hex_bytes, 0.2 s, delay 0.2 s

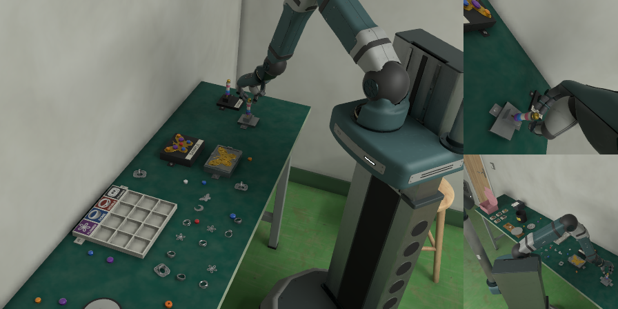R 125 978 1647, 18 94 28, -84 0 55, 24, tips 15 28 124, 24 67 125, 7 67 125. Base. Camera 1083, 4 60 80, 100 -6 0

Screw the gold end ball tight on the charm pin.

800800800800800800CEA7FE8358008007CC8008007BB800800800800
